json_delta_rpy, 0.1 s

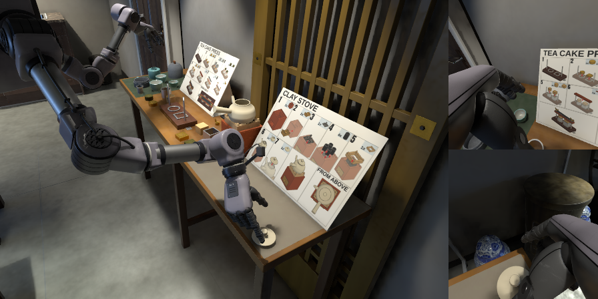R 322 -778 70, 38 -39 -84, -84 -53 -13, 73, tips 15 -13 123, 26 105 125, 5 45 79, -11 40 73, -27 37 68. L 645 209 295, 30 -24 -92, -82 -56 -12, 96, tips 15 12 123, 26 -105 124, 5 -106 125, -16 -106 122, -40 -102 103. Base. Camera -120 -1111 646, 57 62 -54, 73 -68 0

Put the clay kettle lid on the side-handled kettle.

{"right": {"grip": 0.75, "ring": {"ring_x": 0.0, "ring_y": 0.1, "ring_z": -2.0}, "little": {"little_x": 0.3, "little_y": 0.6, "little_z": -1.6}}}
